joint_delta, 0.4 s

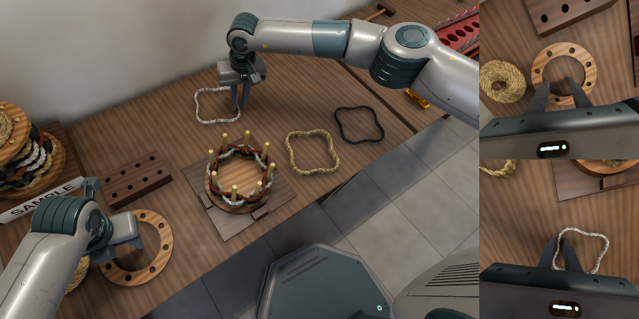R joints 86 -9 -101 39 -84 80 62, 736 91 36, 0 0 -100, 24 97 0, 22. L joints 105 83 -119 113 86 -76 23, 458 531 45, 0 0 -100, -12 -99 -1, 50. Torso joints 668. Base. Camera 267 362 701, 39 -24 -89, -45 -89 5

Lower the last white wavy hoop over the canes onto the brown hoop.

R484494495485494488489500 B500500500
